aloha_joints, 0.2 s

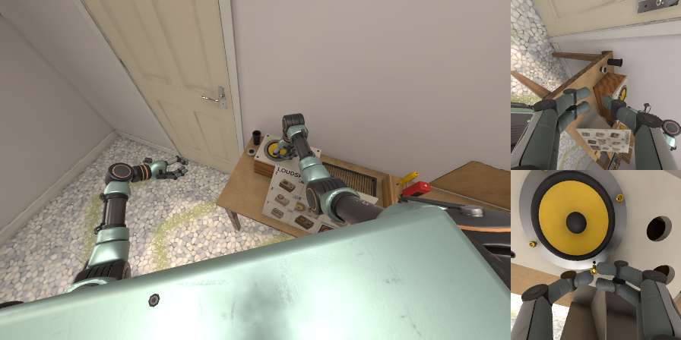R joints 30 3 62 3 -92 100, 575 -266 958, 0 0 -100, -20 -98 0, 2, tips 0 -12 129, 12 8 131, -12 7 130. L joints 12 19 81 66 -70 111, 576 209 1031, 41 -68 -61, 32 -52 79, 17, tips 0 17 145, 12 -16 147, -12 -17 147. Torso joints 924. Base. Camera 121 -14 1670, 50 -11 -86, -21 -98 0
[0.209, 0.332, 1.418, 1.159, -1.229, 1.943, 0.13, 0.000, 0.017, 0.145, 0.012, -0.016, 0.147, -0.012, -0.017, 0.147, 0.520, 0.056, 1.090, 0.046, -1.608, 1.751, 0.02, 0.000, -0.012, 0.129, 0.012, 0.008, 0.131, -0.012, 0.007, 0.130, 0.924, 0.000, 0.000, 0.000]

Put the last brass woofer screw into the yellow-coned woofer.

[0.209, 0.332, 1.418, 1.159, -1.229, 1.944, 0.13, 0.000, 0.018, 0.145, 0.012, -0.016, 0.147, -0.012, -0.016, 0.147, 0.510, 0.056, 1.083, 0.046, -1.591, 1.751, 0.01, 0.000, -0.011, 0.129, 0.012, 0.007, 0.130, -0.012, 0.007, 0.130, 0.924, 0.000, 0.000, 0.000]
